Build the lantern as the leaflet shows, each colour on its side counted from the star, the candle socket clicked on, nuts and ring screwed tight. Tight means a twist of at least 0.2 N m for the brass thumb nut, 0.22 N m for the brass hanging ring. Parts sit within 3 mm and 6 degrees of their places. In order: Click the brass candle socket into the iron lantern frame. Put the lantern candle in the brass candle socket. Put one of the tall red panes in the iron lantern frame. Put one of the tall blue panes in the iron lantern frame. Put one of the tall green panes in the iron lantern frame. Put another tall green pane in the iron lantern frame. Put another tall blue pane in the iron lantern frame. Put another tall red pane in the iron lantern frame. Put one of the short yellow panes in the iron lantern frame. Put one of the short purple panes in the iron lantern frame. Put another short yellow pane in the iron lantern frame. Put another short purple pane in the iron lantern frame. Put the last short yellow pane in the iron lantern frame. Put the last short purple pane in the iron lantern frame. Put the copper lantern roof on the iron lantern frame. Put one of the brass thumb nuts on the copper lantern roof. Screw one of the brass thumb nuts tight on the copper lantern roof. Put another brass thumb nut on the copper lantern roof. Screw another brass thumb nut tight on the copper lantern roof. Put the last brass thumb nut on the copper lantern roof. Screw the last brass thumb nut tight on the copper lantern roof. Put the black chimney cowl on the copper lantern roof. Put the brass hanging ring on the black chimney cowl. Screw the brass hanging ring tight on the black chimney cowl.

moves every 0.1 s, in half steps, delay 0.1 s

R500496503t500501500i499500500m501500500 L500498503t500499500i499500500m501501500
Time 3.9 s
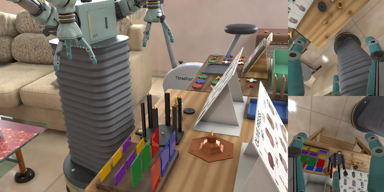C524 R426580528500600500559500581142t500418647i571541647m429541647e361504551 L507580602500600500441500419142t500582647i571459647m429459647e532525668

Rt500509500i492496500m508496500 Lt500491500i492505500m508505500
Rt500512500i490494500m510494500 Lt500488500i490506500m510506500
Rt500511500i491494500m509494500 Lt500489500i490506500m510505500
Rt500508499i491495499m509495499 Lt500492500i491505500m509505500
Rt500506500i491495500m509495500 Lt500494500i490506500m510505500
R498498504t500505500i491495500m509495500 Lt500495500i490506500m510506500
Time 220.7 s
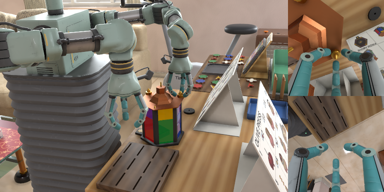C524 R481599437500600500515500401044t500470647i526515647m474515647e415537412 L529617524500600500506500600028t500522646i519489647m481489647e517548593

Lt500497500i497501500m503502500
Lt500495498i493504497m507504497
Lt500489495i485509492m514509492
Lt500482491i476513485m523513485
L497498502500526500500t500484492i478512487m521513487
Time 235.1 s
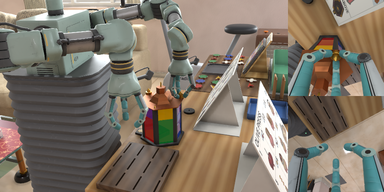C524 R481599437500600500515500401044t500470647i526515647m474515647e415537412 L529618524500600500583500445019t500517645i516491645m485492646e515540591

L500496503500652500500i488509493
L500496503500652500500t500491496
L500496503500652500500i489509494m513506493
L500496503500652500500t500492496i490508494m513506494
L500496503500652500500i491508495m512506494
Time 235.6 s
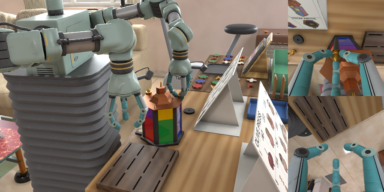C524 R481599437500600500515500401044t500470647i526515647m474515647e415537412 L529618524500600500495500400019t500517646i515491645m484491646e514538590

L500496503500652500500m512505494
L500496503500650500500
L498496501500652500500
L498496501500626500500
L498496501500584500500
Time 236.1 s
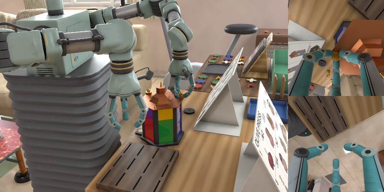C524 R481599437500600500515500401044t500470647i526515647m474515647e415537412 L529618524500600500408500461019t500518646i516491645m484492646e514536590

hold
hold
hold
Li491509495m514505494
L500496503500502500500
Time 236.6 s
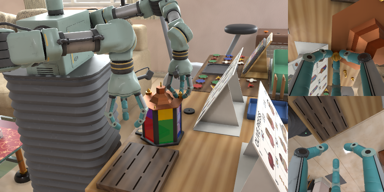C524 R481599437500600500515500401044t500470647i526515647m474515647e415537412 L529618524500600500403500477019t500518646i515491645m484492646e514536589

L500496503500512500500
L498496501500526500500
L498496501500536500500i492509495m513503494
L497496502500542500500t500492496i493509495
L497496502500542500500i494509495m513501494
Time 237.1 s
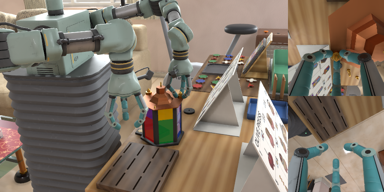C524 R481599437500600500515500401044t500470647i526515647m474515647e415537412 L529618524500600501400500493019t500518646i515491645m484493646e514536589

L497496502498540501500i494509496
L498496501498530501500i493509495m513502494
Lt500491496i492510494m515503493
Lt500490496i491511494m516504493
hold
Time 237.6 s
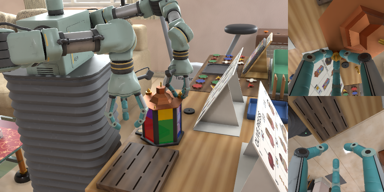C524 R481599437500600500515500401044t500470647i526515647m474515647e415537412 L529618524499600500401499512019t500518646i515491645m484492646e514536589

hold
Lt500492497i493508496m512503495
Lt500497499i498503499m504501499
Lt500501500i501500500m499500500
Lt500502500i502499500m498499500
L498498504t500502500i503499500m499498500
Lm500498499
Li501499500
hold
L498496504500494500500t500501500i501499500m499499500
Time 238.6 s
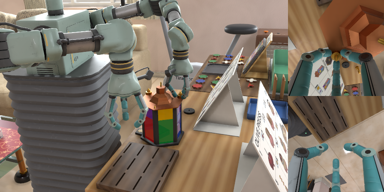C524 R481599437500600500515500401044t500470647i526515647m474515647e415537412 L529618524500600500401500512026t500521646i518489646m481491646e514536589

L497490502500458500500m498498501
L497484502500416500500t500502500i502499501
L498492501500384497500
L498502504502376499500t500496500i498502501m504501500
L498508504500406500500i496503500m505502500
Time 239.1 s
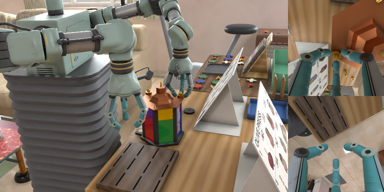C524 R481599437500600500515500401044t500470647i526515647m474515647e415537412 L529617524500600500408500462029t500522646i519488647m480489647e514536590

hold
L500500503499478498500t500498499i495503498m504502498
Lt500492496i489506494m510506494
Lt500487493i483509490m516510490
L498498501t500487494
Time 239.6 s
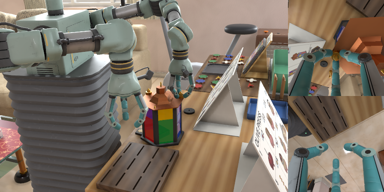C524 R481599437500600500515500401044t500470647i526515647m474515647e415537412 L529618524500600500419500441019t500518645i516492645m485491645e514537590

Lt500485493i481509490m517511490
Lt500484492i479510488m519513488
L498496501500510500500i479511488
L498496501500518500500
L498496501500526500500i480510488
L497496502500530500500
L497496502500532500500i482511489m519511489
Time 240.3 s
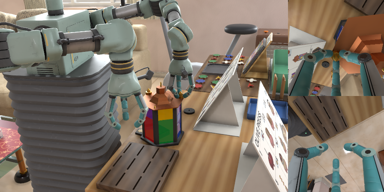C524 R481599437500600500515500401044t500470647i526515647m474515647e415537412 L529618524500600500414500449019t500518645i514491645m484492645e514536589

L498498504500532500500
L498498504500532500500
L498496504500532500500t500485493i484513490m521509489
L498496504500532500500
L498496504500532500500t500486493i486514490m521507489
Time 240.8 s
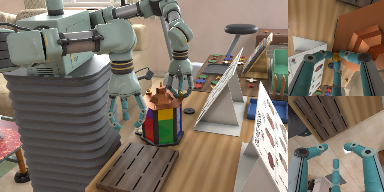C524 R481599437500600500515500401044t500470647i526515647m474515647e415537412 L529618524500600500405500469019t500518645i513489645m483494646e514536589

L498498504500532500500i487514490m521506489
L498498504500532500500t500487494i488514491m521505490
L498498504500532500500
L498498504500532500500i489515492m521504490
L498498504500532500500
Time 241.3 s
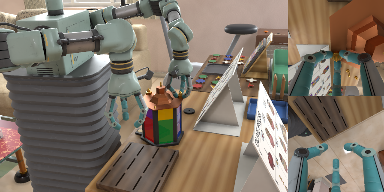C524 R481599437500600500515500401044t500470647i526515647m474515647e415537412 L529618524500600500400500491019t500518646i512489645m482494646e514536589

L498498504500532500500i491516492m521502491
L498498504500524500500t499487494
Lt499488494i491516492m520502491
Lt499488494m520501491
Lt499488494i492517492
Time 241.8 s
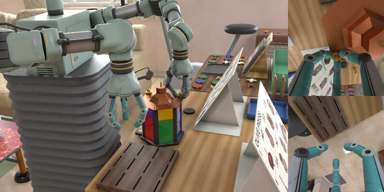C524 R481599437500600500515500401044t500470647i526515647m474515647e415537412 L529618524500600501400500505019t500518646i513489646m483494646e514536589

hold
hold
Lt500494497i494507496m510502496
Lt500499500i499500500m500501500
Lt500501500i501499500m499499500
Lt500503500i503499500m498498500
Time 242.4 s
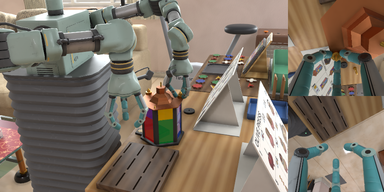C524 R481599437500600500515500401044t500470647i526515647m474515647e415537412 L529618524500600500400500506022t500519646i514488646m481494646e514536589

hold
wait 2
Li502500500m499499500
L498492501500480500500t500501500i503500500m499498500
L498484501499442498500m499497501
L498486501499406498500t500501501i502500501m500497501
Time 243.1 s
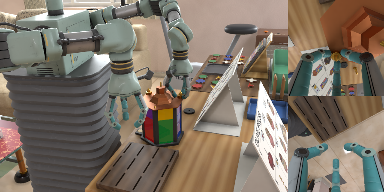C524 R481599437500600500515500401044t500470647i526515647m474515647e415537412 L529617524500600501400500497028t500522646i518488646m480491646e514536589

L498496504499384498500i502500501
L497508502500396500500t500496500i497503500m505501500
L497508502500432500500t500495500i496503500
Lt500495500i496503500m505502500
Lt500498499i497502498m503502498
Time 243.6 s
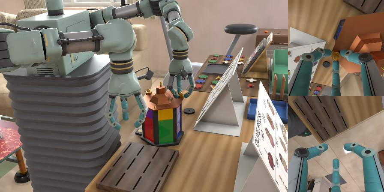C524 R481599437500600500515500401044t500470647i526515647m474515647e415537412 L529618524500600501418500443023t500519647i517490647m483490647e514537589

Lt500492496i490506494m511507494
L500498503t500487493i483510490m517511489
Lt500490495i487508493m514509492
Lt500489494i485508492m515510491
L500496503500504500500t500488494i485508492m516510491
L500496503500514500500
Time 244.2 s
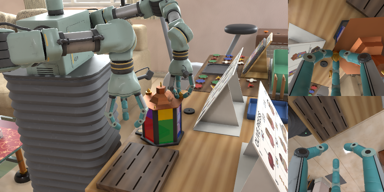C524 R481599437500600500515500401044t500470647i526515647m474515647e415537412 L529618524500600501419500441019t500518645i515491645m484491645e514537589

L497496502500522500500t500487494i484509491m517510490
L497496502497528500500m518510490
L497496502497532500500
L498496504500532500500t500485492i483512489m521510488
L498496504500532500500t500483491i481514487m524511486
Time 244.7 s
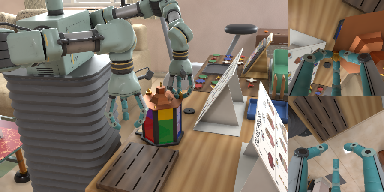C524 R481599437500600500515500401044t500470647i526515647m474515647e415537412 L529618524500600500411500454019t500518645i514490645m483493646e514537590

L498496504500532500500t500481489i479516485m527511483
L498496504500532500500i480517485
L498496504500532500500t500481490i481518486
L498496504500532500500i482519485m529509483
L500496503500534500500t500481490i482521485m529507483
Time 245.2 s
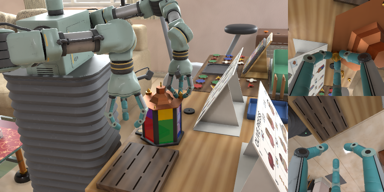C524 R481599437500600500515500401044t500470647i526515647m474515647e415537412 L529618524500600500403500474019t500517645i512488645m483495645e514536590

L498496501500534500500
L498496501500534500500i483522485m528504485
L498496501499532498500
L498496501499532498500i484523485m528503485
L498496501500528500500
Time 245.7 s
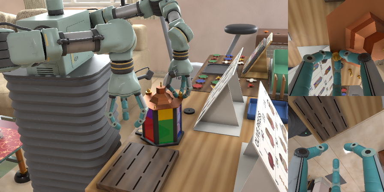C524 R481599437500600500515500401044t500470647i526515647m474515647e415537412 L529618524500600500400500496018t500517645i512488645m483495645e514536590

Li485523486m529502485
L500496503500510500500
hold
Lt499482491i486523486m529501485
hold
